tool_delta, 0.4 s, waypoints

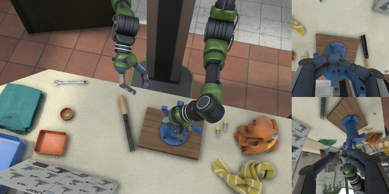R -22 951 533, 43 71 -56, 79 0 61, 30, tips 0 -24 146, 12 23 147, -12 23 146. L 123 1041 402, -8 100 1, -98 -8 19, 0, tips 0 7 128, 12 -9 131, -12 -8 131. Camera 1277, 1 89 46, 100 -1 0

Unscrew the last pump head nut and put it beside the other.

R500500500500500500501t500500500i500500500m500500500 L482455488500503463501t500494496i500507496m500507496
